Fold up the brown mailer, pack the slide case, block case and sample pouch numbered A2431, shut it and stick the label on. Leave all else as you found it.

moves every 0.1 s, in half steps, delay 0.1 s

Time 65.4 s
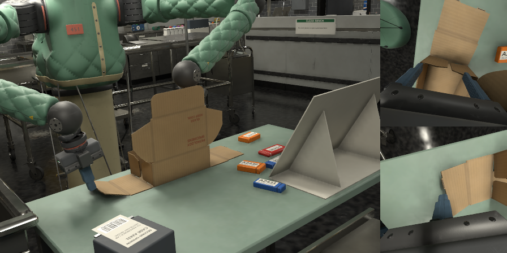C516 R425620516519597514578476558000e303526553 L494609574500600502565502424097e557503670

R524474521524500467500
R534482529524500467500
R545492538524500467500
R552500539526500469500
R544514533526500469500
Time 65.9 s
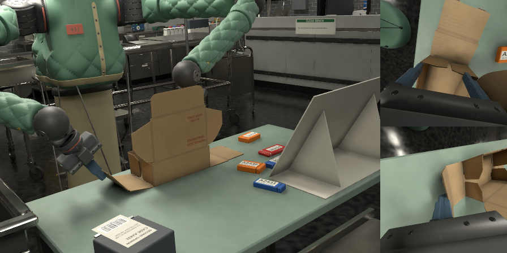C516 R433615523545582534566443549000e297536556 L494609574499600502565502424097e557503670

R531526528523500469500e519574518
R519534518514500479500
R507524507
R504502507
R504484507
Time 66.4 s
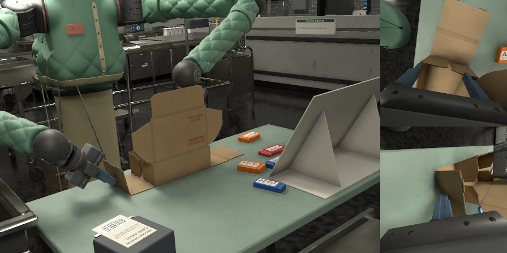C516 R438621526558569543555427541000e298549560 L494609574499600502565502424097e557503670

R503484506
R501492504
hold
hold
R501498504500498500540
R501498504500498500540
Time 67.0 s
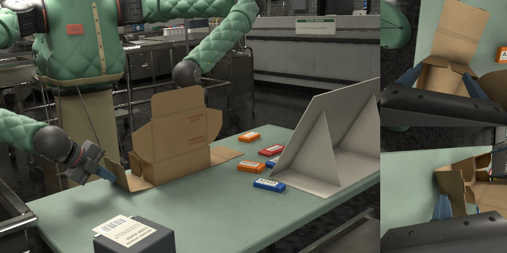C516 R438619526559569543555427541000e298548560 L494609574499600502565502424097e557503670

R501498504500500500540
R501500504500500500529
hold
hold
R505494506
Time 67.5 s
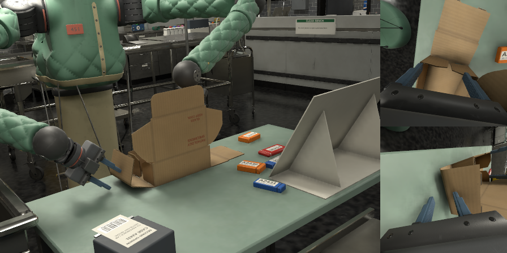C516 R438619526559568543555427541045e298548560 L494609574499600502565502424097e557503670

R523478514497502497500
R544462525493508495500
R559460533486516491500e510486493
R563466534481524488500
R563474534478528488500
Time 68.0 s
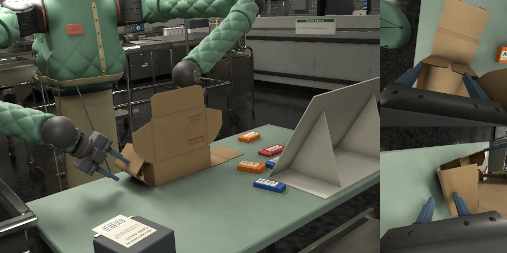C516 R446613530564568536554427541045e298546559 L494609574499600502565502424097e557503670

R559478533478526488500
R551478524477526486500
R538482515476526489500e516460485
R524490508478522493500e525456483
R517502506478518496500
